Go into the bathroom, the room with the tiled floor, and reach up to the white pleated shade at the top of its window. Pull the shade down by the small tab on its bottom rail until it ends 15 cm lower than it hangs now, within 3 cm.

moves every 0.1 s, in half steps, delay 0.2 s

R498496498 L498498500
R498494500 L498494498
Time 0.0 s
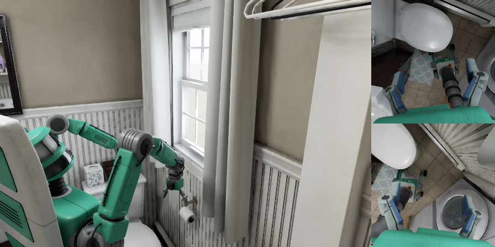C516 R489680532500600500584500447116e455578469 L412679580500600500584500446116e344583550

R498488500e502494506 L496488498e502494504
R496478500e502484506 L496478498e502484504
R496468498e502472506 L496468500e504474506
R498460498e504464506 L498462500e504466506
R498452498e502458504 L498454500e504460504
R498444500e502456502 L498446498e500456502
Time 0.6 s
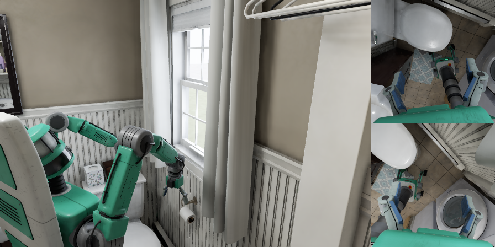C516 R489676532500600500584500446116e455574469 L412676580500600500584500446116e344579549

R496440500e500456500 L496440498e498456500
R496446498e502458502 L496446498e500458502
R496452498e502460504 L498452500e502460504
R498458500e504460508 L498458500e504462506
R498456500e504460508 L498458500e504460504
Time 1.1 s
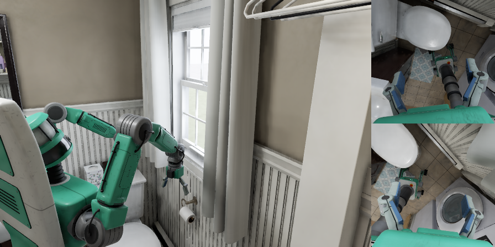C516 R489663532500600500584500446116e455562469 L412663580500600500584500446116e343568549

R498454498e504460506 L496454498e504460504
R498454498e502460504 L498454498e504460504
R498454498e502460504 L498454498e502460504
R496454498e502460506 L498456500e504460504
R496452500e502458504 L496452500e502460504
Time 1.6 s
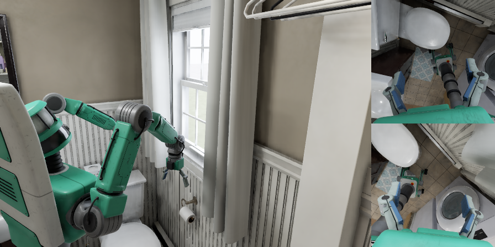C516 R489652532500600500584500446116e455551469 L412652580500600500584500446116e344556549

R496454500e504460506 L496454498e502460504
R498452498e504460506 L496452498e502460504
R498456498e504460506 L498456498e504460506
R498454498e502460506 L498456500e504460506
R496454500e502460506 L496454500e504460504
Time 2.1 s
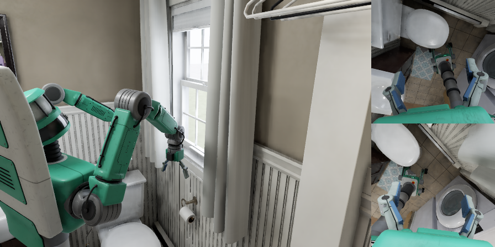C516 R489640532500600500584500447116e455540469 L412640580500600500584500446116e344545549

R496452500e502460506 L496454498e502460504
R496454498e504460506 L496454498e502460504
R498454498e504460506 L498454498e504460506
R498454498e504460506 L498454500e504460504
R496454500e502460506 L498454498e504460504
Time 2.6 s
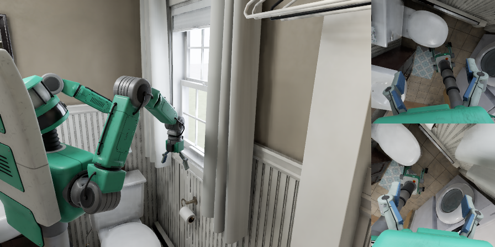C516 R489629532500600500584500446116e455529469 L412629580500600500584500446116e343534549

R496452500e502460506 L496454498e502460504
R496452498e504460506 L496454498e502460506
R496458498e504460508 L496460500e504462506
R496468498e507464512 L496468500e508464508
R498478500e507476512 L496478500e508476508
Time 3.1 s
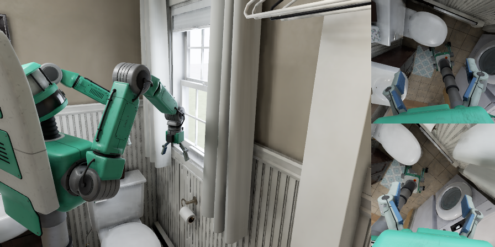C516 R489618532500600500584500446116e455517469 L412618580500600500584500446116e343523549

R498486500
hold
hold
hold
L498494498
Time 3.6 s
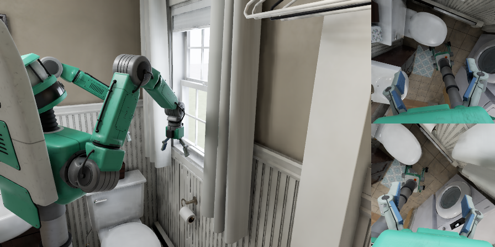C516 R489614532500600500584500446116e455512470 L412614581500600500584500446116e344517550

hold
B500499496
B501495486
B503491473
B504487461
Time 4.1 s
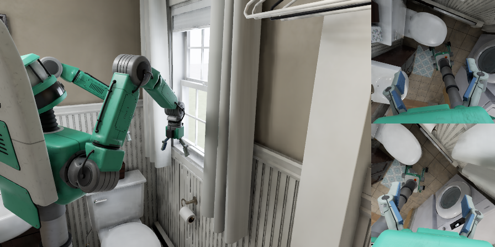C516 R489613532500600500584500446116e455512469 L412613580500600500584500446116e345517549

B504483450
B504479440
B505476431
B506475425
B506474421
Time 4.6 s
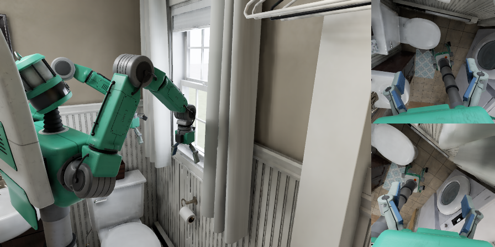C516 R503613511500600500575500434116e461512453 L434614571500600500575500434116e364517549

B506474419
B505473420
B505474423
B505476428
B505479435
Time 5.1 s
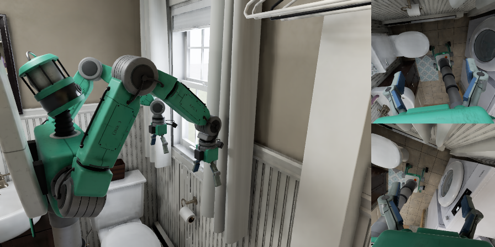C516 R523614465500600500554500416116e465512422 L473613541500600500554500416116e398517542

B504482445
R494496506 B504485456
B503490468
B502494481
hold
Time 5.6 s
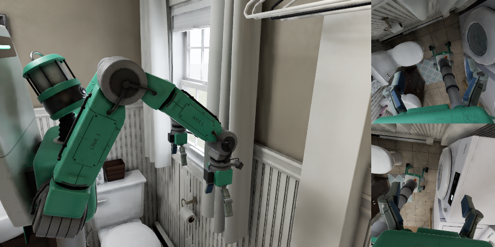C516 R528614426499600501535501406116e462512398 L496613512499600501535501406116e422517529

hold
hold
hold
hold
hold
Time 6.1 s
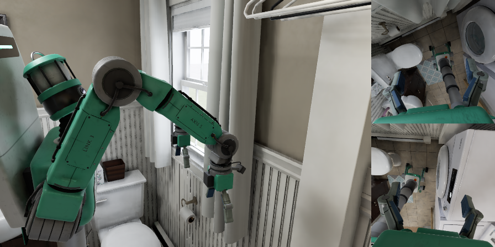C516 R527613422500600500531500405116e461512395 L498613508500600500531500405116e426517528

L498482496502504498495
L494462500504510494485
L490428505505518490500
L488400509509526485476
L489386515511530483500
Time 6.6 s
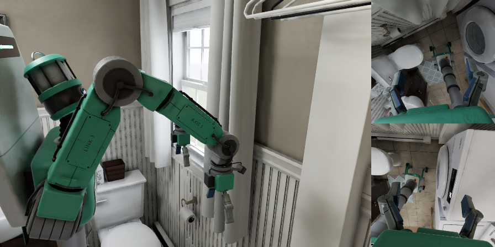C516 R528614421499600500531500405116e461512394 L498610508502600501528501404116e424516527

L489386519513530483479
L491388525515530483500
L492390531517530481491
L492392537519530481500e450488537
R496496502 L490394541519528481492e462498564
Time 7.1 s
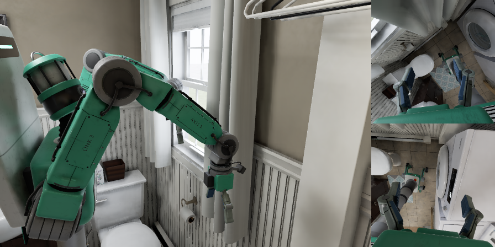C516 R527613422500600500531500405116e461512395 L496583511517598509504509400082e407508528

L491396547521526483500e472506580
L493400552521524483492e481512581
L493402554523524481500e486518579
L493404556523522481493e488522579
L493404558525522481500e494526574
